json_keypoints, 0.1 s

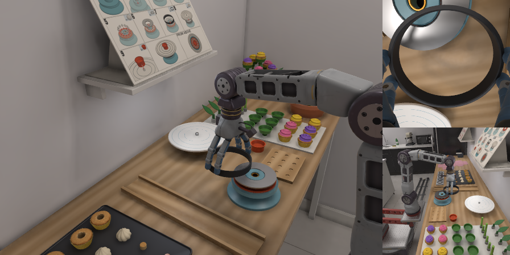R 750 -106 114, 0 0 -100, 23 97 0, 126, tips 19 -75 145, 18 76 145, -18 76 145, -18 -75 145. Camera 412 624 652, 48 -74 -47, -84 -54 -2
{"arm": {"points": [749.7, -106.4, 233.7, 733.2, -177.2, 113.4, 767.0, -35.1, 113.9], "thumb": [18.9, -75.5, 145.0], "index": [18.4, 75.5, 145.0], "middle": [-18.4, 75.7, 145.1], "ring": [-18.4, -75.2, 145.3]}}

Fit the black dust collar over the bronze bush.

{"arm": {"points": [696.5, -116.9, 230.6, 681.2, -184.3, 110.0, 711.3, -47.3, 111.3], "thumb": [18.9, -67.7, 147.8], "index": [18.4, 63.6, 148.8], "middle": [-18.4, 64.0, 148.7], "ring": [-18.4, -63.1, 149.1]}}
